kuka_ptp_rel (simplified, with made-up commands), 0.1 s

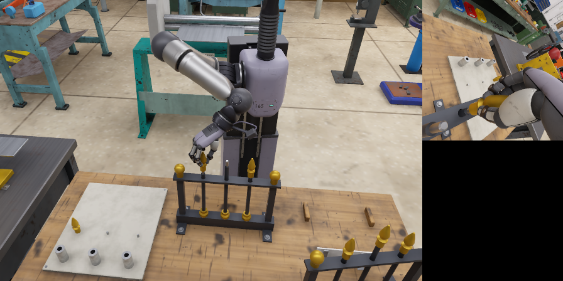R joints 151 44 38 118 90 94 -59, 447 -242 261, 0 -8 -100, 37 -93 7, 9, tips 13 33 104, 19 54 104, 3 55 104, -8 34 56. Torso joints 828. Base. Camera 1177 -276 906, -79 6 -61, 7 100 0

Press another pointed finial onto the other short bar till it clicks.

PTP_REL {A1 -0.72, A2 -0.08, A3 -0.38, A4 0.41, A5 -0.60, A6 -0.63, A7 0.89}
GRIP(0.0)
